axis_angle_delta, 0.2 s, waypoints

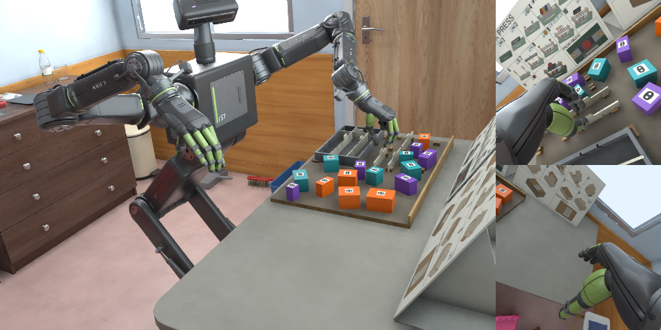R 377 -442 251, 0 0 -100, 100 0 0, 96, tips 15 -12 123, 21 106 124, 4 106 125, -13 107 122, -28 104 102. L 522 179 79, 6 1 -100, -99 -11 -6, 16, tips 15 -31 125, 24 -62 125, 7 -63 125, -10 -40 66, -21 -40 59. Camera 1075 -1122 658, -58 70 -41, 79 60 -10

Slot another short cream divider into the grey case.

right position: 0.0 0.0 0.0
left position: -0.1 0.0 -1.0; rotation: -0.44 0.57 0.69 0.1; gripper: 1.6; thumb: 0.0 -0.1 0.0; index: 0.0 0.0 0.0; middle: 0.0 0.0 0.0; ring: 0.0 0.0 0.0; little: 0.0 0.0 -0.1
